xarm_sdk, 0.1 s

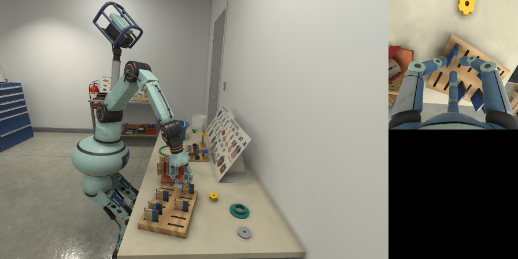R 431 -386 101, 26 -6 -96, -25 -97 -1, 29, tips 0 -23 147, 20 12 146, -19 11 146. Base. Camera 407 -1137 612, 7 94 -33, 100 -6 5
arm.set_servo_cartesian([430.5, -386.0, 100.7, -179.4, -15.3, -14.9])
arm.set_gripper_position(175)
arm.move_thumb(0.0, -22.6, 146.8)
arm.move_index(19.6, 11.6, 146.3)
arm.move_middle(-19.4, 11.4, 146.2)
base.move(0.0, 0.0, 0.0)

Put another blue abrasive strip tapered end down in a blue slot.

arm.set_servo_cartesian([431.2, -386.7, 93.7, -179.5, -15.4, -14.9])
arm.set_gripper_position(172)
arm.move_index(19.2, 11.0, 146.5)
arm.move_middle(-19.5, 11.4, 146.1)
base.move(0.0, 0.1, 0.0)
